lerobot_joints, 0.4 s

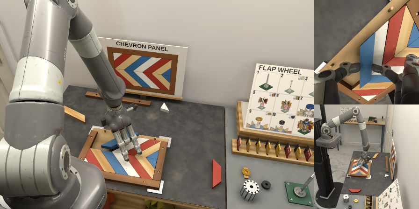R joints -27 55 -16 115 28 21 102, 491 79 904, -4 -7 -100, -53 -84 8, 27, tips 0 -28 158, 30 113 167, 0 22 160, -30 110 167. Torso joints 969. Base. Camera -117 -325 1794, 68 26 -69, 38 -92 3
{"j1.pos": -27.2, "j2.pos": 54.7, "j3.pos": -16.0, "j4.pos": 115.0, "j5.pos": 28.5, "j6.pos": 20.7, "j7.pos": 101.7, "grip.pos": 17, "thumb_x.pos": 0.0, "thumb_y.pos": -27.5, "thumb_z.pos": 158.1, "index_x.pos": 30.3, "index_y.pos": 113.1, "index_z.pos": 166.6, "middle_x.pos": 0.0, "middle_y.pos": 22.3, "middle_z.pos": 160.4, "ring_x.pos": -30.3, "ring_y.pos": 110.3, "ring_z.pos": 167.2, "t1.pos": 969.1, "forward.pos": 0.0, "left.pos": 0.0, "turn_left.pos": 0.0}

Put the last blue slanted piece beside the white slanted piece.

{"j1.pos": -25.8, "j2.pos": 55.4, "j3.pos": -15.0, "j4.pos": 114.7, "j5.pos": 29.2, "j6.pos": 19.9, "j7.pos": 101.3, "grip.pos": 8, "thumb_x.pos": 0.0, "thumb_y.pos": -25.4, "thumb_z.pos": 157.6, "index_x.pos": 30.3, "index_y.pos": 117.1, "index_z.pos": 162.7, "middle_x.pos": 0.0, "middle_y.pos": 18.9, "middle_z.pos": 159.0, "ring_x.pos": -30.3, "ring_y.pos": 110.3, "ring_z.pos": 167.2, "t1.pos": 969.1, "forward.pos": 0.2, "left.pos": 0.0, "turn_left.pos": 0.0}
